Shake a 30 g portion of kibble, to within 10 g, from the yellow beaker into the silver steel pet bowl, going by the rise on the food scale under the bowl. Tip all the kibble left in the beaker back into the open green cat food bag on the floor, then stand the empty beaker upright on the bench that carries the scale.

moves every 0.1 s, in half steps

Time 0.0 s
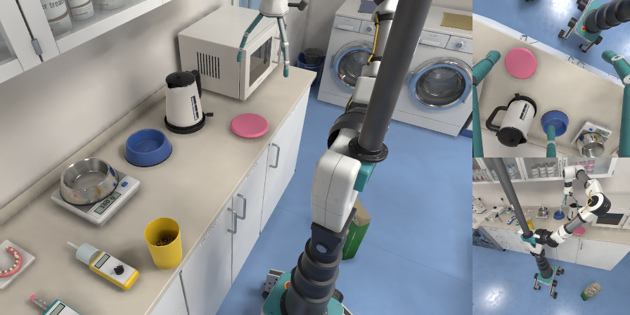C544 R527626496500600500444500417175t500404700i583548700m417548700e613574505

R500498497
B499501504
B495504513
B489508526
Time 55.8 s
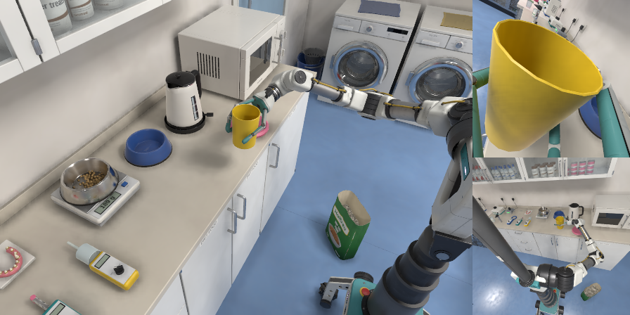C544 R495682474430527433431500572047t500431701i511506700m501508697e635685519

R496494495
hold
hold
R459498505500514500500
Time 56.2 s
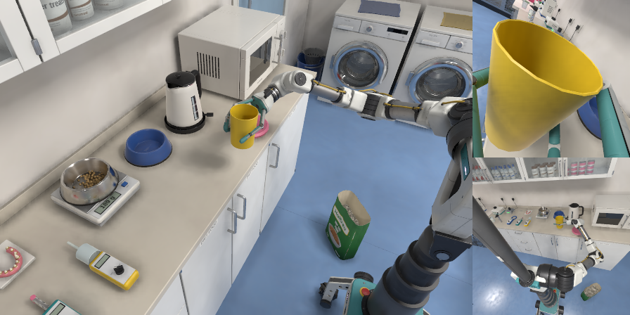C544 R494681474429526434432501574047t500431701i511506700m501508697e635686519

R417500512500526500500e454490482
R382510516500536500500
R376526515502538499500
R402556513501532502500
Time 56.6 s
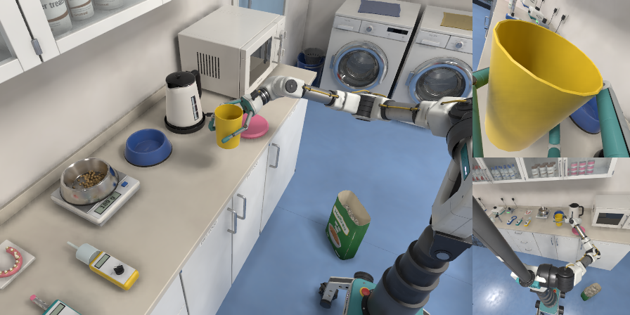C544 R478683478420526446444501583047t500431701i511506700m501508697e626684515

R434582509501524502500
R466596505
R487594500
R498580497
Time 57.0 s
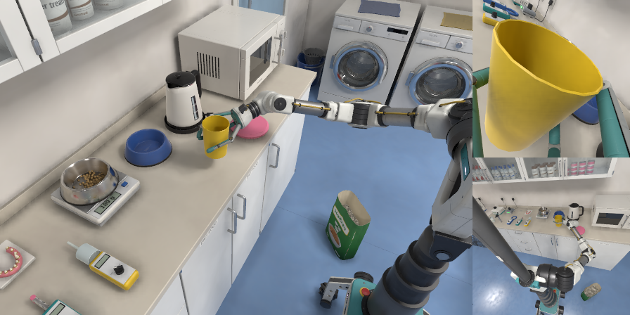C544 R469697480415526454453501588047t500431701i511506700m501508697e623690509

R502570496
R502554496
R502548496
R502536499
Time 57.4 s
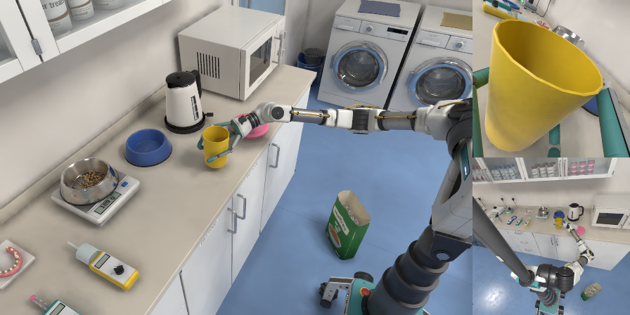C544 R469707479415525455453501588047t500431701i511506700m501508697e623694507

R502530499
hold
R502508496
R501500494502500499500
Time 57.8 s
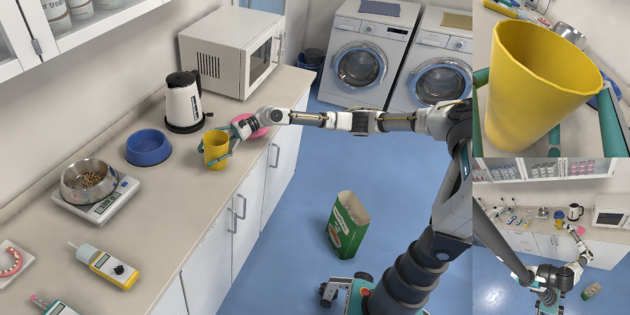C544 R469711480415525455453501588047t500431701i511506700m501508697e623696506

hold
R502500496
hold
Rt500495501i511506500m489506501
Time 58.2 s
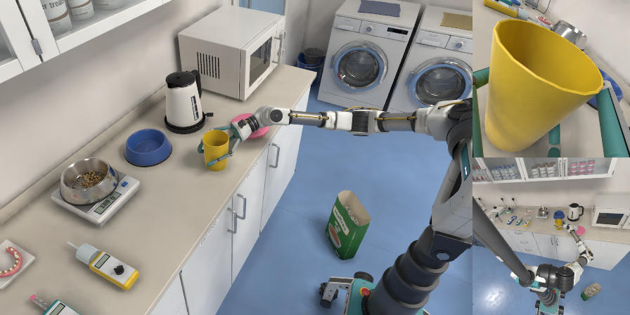C544 R469711480415526455453501588048t500431701i512506700m501508697e623695506

Rt500488499i509505499m490506500
Rt500485498i509505498m490505500
Rt500484497i510506499m488506501
Ri514508501m485506502
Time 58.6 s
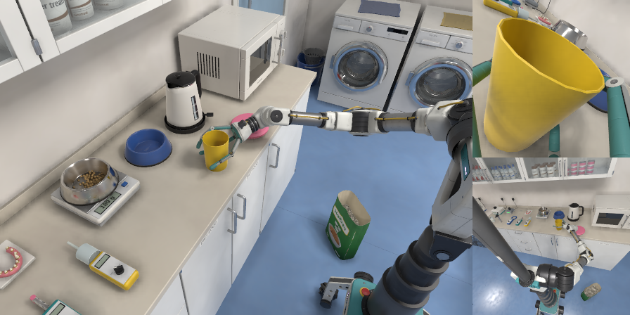C544 R469712480415526455453501588081t500411699i526515698m486516698e623696506

Rt500491499i512507502m484504502
Rt500492499m484504501
Rt500491498m488502500
Rt500490498
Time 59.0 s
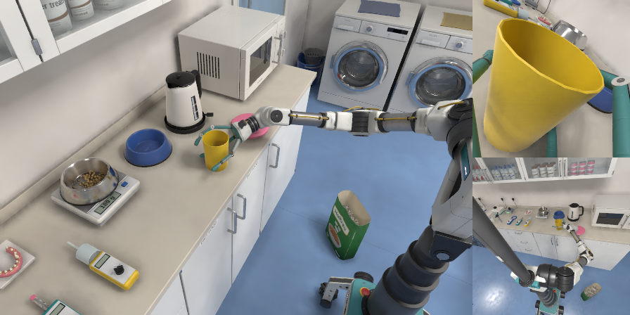C544 R469712480415526455453501588107t500400697i535520700m467520700e623696506

Rt500491497
Rt500492497
Rt500495498
hold
hold
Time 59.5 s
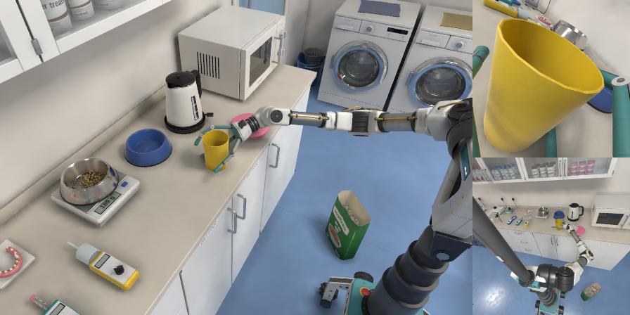C544 R469712480415526455453501588115t500389694i535520700m465521699e623696506

R514492509
R529486526e525492524
R551480545e545490537
R565474557e558488544
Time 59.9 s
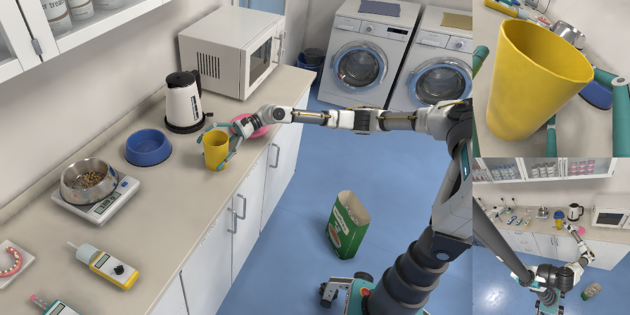C544 R472710483415526455454501589115t500389694i535520700m465521699e627695509

R585468561e577488550
R599464563e592486554
R610452560e602478556
R608438554
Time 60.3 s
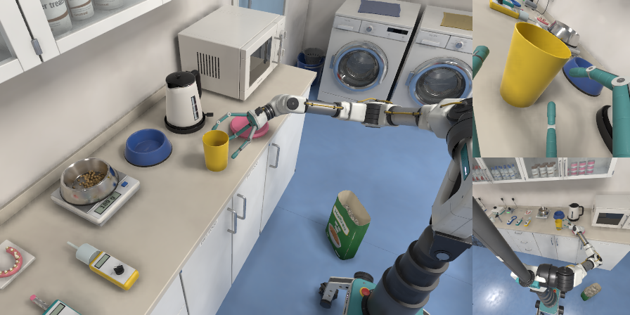C544 R487705494414526455454500589115t500389694i535520700m465521699e641693517

R596418546
R582406536
R554424522
hold
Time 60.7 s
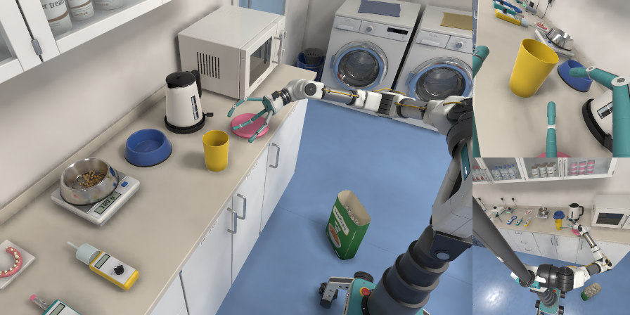C544 R501693501414526455454500589115t500389694i535520700m465521699e654686525

R510482500
hold
hold
hold
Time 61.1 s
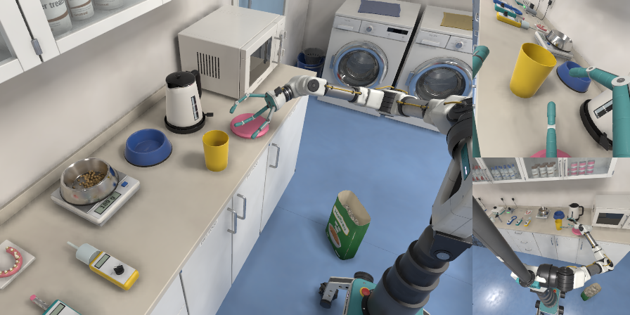C544 R502691501415526455453501588115t500389694i535520700m465521699e655685525

hold
hold
hold
hold
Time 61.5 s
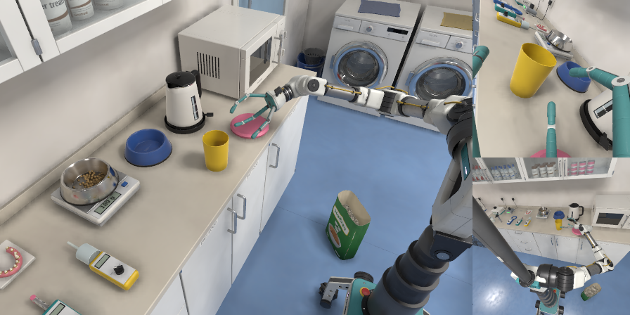C544 R502691501415526455453501588115t500389694i535520700m465521699e655685525

hold
hold
hold
hold
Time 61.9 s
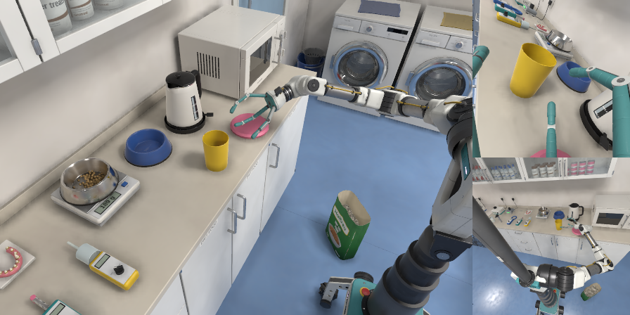C544 R502691501415526455453501588115t500389694i535520700m465521699e655685525

done
